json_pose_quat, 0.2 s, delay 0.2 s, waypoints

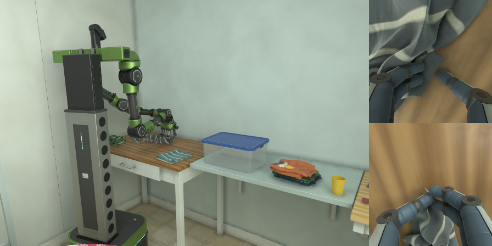R 492 -306 826, -7 3 -100, -92 38 7, 0, tips 0 -5 141, 12 6 144, -12 6 144. L 628 -177 797, -7 0 -100, 99 -10 -7, 21, tips 0 20 144, 12 -18 146, -12 -19 146. Base. Camera -1444 -1243 1400, 90 38 -20, 38 -92 -2
{"right": {"position": [0.492, -0.306, 0.826], "rotation": [0.018, 0.558, -0.829, -0.031], "gripper": 0.000, "thumb": [0.000, -0.005, 0.141], "index": [0.012, 0.006, 0.144], "middle": [-0.012, 0.006, 0.144]}, "left": {"position": [0.628, -0.177, 0.797], "rotation": [0.027, -0.742, -0.670, 0.026], "gripper": 0.021, "thumb": [0.000, 0.020, 0.144], "index": [0.012, -0.018, 0.146], "middle": [-0.012, -0.019, 0.146]}, "base": [0.000, 0.000, 0.000]}

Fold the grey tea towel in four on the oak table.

{"right": {"position": [0.492, -0.306, 0.827], "rotation": [0.021, 0.558, -0.829, -0.027], "thumb": [0.000, 0.010, 0.133], "index": [0.012, -0.008, 0.137], "middle": [-0.012, -0.008, 0.137]}, "left": {"position": [0.622, -0.175, 0.793], "rotation": [0.044, -0.741, -0.669, 0.039], "gripper": 0.000, "thumb": [0.000, -0.004, 0.135], "index": [0.012, 0.002, 0.139], "middle": [-0.012, 0.002, 0.139]}, "base": [-0.001, 0.000, 0.000]}
